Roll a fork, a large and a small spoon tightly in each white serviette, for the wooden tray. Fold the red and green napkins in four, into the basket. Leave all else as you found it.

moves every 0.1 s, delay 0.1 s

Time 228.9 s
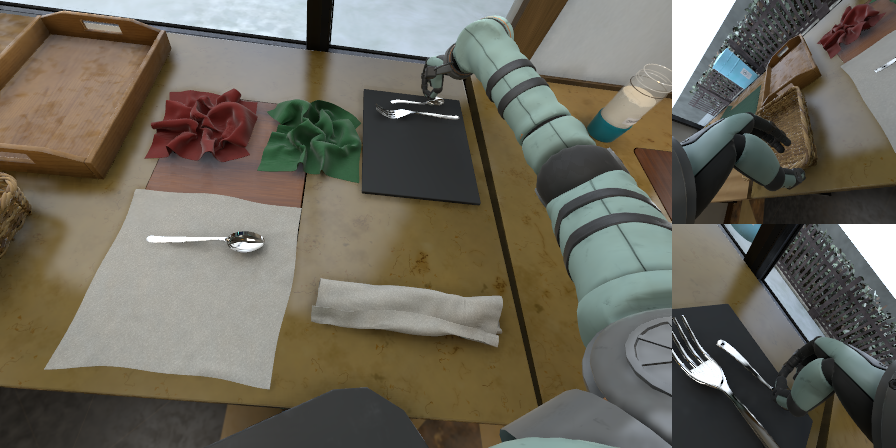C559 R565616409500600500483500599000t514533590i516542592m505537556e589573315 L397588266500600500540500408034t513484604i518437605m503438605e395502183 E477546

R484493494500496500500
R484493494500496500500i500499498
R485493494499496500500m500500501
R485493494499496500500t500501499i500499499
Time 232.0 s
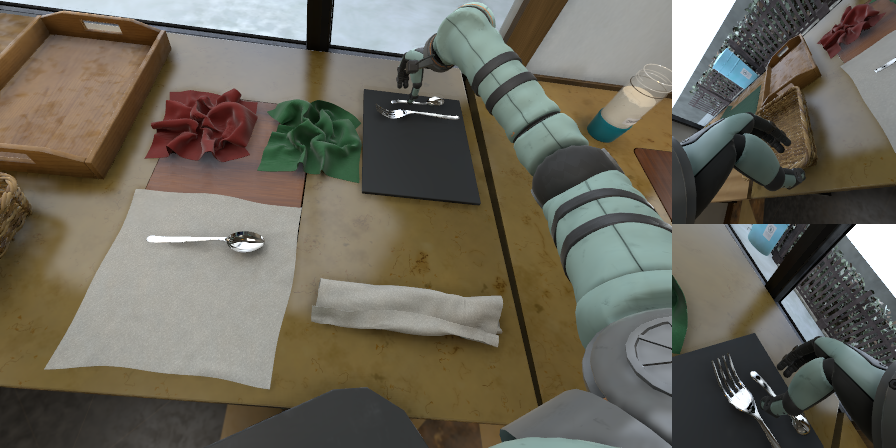C559 R554611406500600500474500597033t513515605i518560605m503560605e589573316 L397588266500600500540500408034t513484604i518437605m503438605e395502183 E477546

Rt500501500m500498500
Rt500503499i500493499m500495499
Rt500502500i500498500m500499500
Ri500499500m500499500
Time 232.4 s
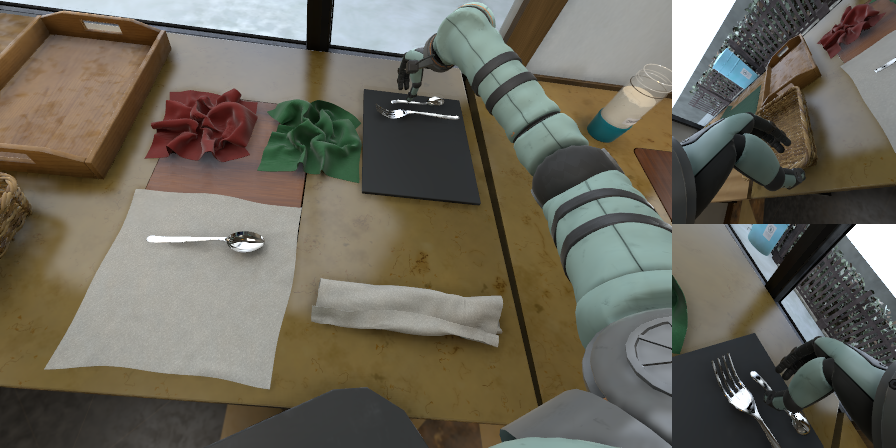C559 R554611406500600500474500597024t513519604i518555605m503556605e589573316 L397588266500600500540500408034t513484604i518437605m503438605e395502183 E477546

Rt500500501m500501500
Rt500501500m501500500
Rt500502500i500501500
hold
hold
Rm499500500
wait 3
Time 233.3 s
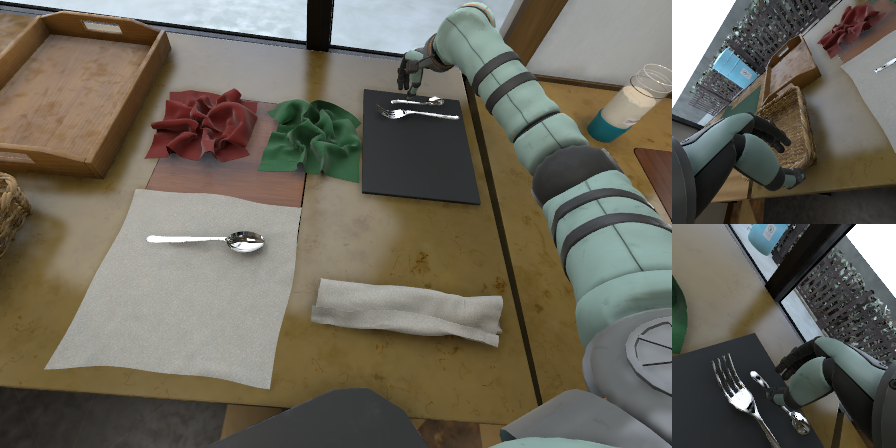C559 R554611406500600500474500597022t513522605i518557605m503556605e589573316 L397588266500600500540500408034t513484604i518437605m503438605e395502183 E477546

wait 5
R500499498
R500500498
R500500499
R500500499
R500500499
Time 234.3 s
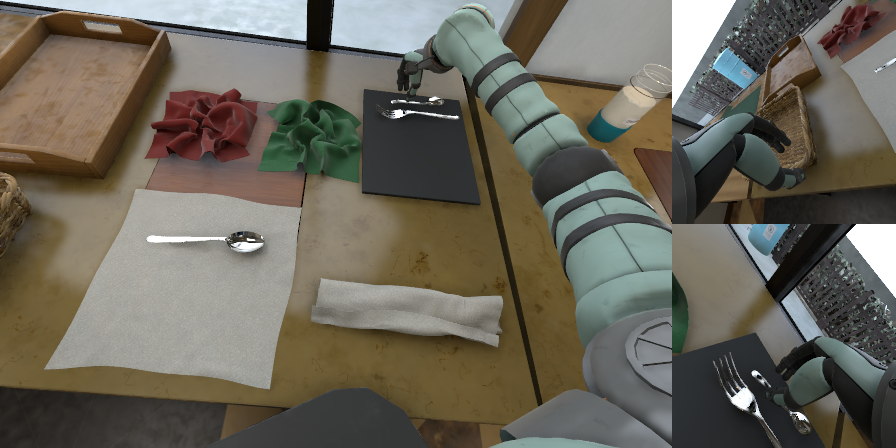C559 R554612406500600500474500597022t513522605i518557605m503556605e588574315 L397588266500600500540500408034t513484604i518437605m503438605e395502183 E477546

R501500499
R501500499
R500500499
R500500499
